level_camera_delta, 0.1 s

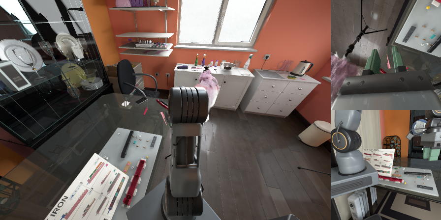R 53 562 522, 0 100 0, -95 0 -31, 31. Base. Head -38 40. Camera 853, 0 64 77, 100 0 0

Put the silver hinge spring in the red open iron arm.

R448527517500508500500 B500500500
